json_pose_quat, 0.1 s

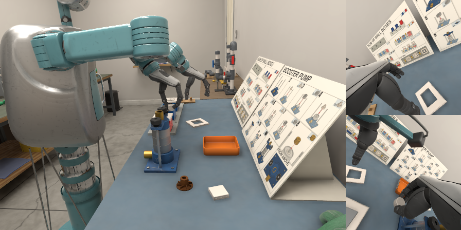R 424 -157 151, 1 0 -100, 85 -53 0, 20, tips 16 28 124, 21 64 125, 4 62 125. L 574 -11 136, -1 5 -100, -99 -16 0, 89, tips 15 5 124, 21 -99 125, 4 -99 125. Base. Camera 263 -971 382, 19 93 -31, 97 -22 -7
{"right": {"position": [0.424, -0.157, 0.151], "rotation": [0.000, -0.874, -0.486, -0.004], "gripper": 0.020, "thumb": [0.016, 0.028, 0.124], "index": [0.021, 0.064, 0.125], "middle": [0.004, 0.062, 0.125]}, "left": {"position": [0.574, -0.011, 0.136], "rotation": [0.017, -0.763, 0.646, 0.018], "gripper": 0.089, "thumb": [0.015, 0.005, 0.124], "index": [0.021, -0.099, 0.125], "middle": [0.004, -0.099, 0.125]}, "base": [0.000, 0.000, 0.000]}

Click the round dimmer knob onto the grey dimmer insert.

{"right": {"position": [0.412, -0.102, 0.151], "rotation": [0.000, -0.852, -0.524, -0.004], "gripper": 0.004, "thumb": [0.018, 0.056, 0.114], "index": [0.021, 0.043, 0.117], "middle": [0.004, 0.056, 0.123]}}
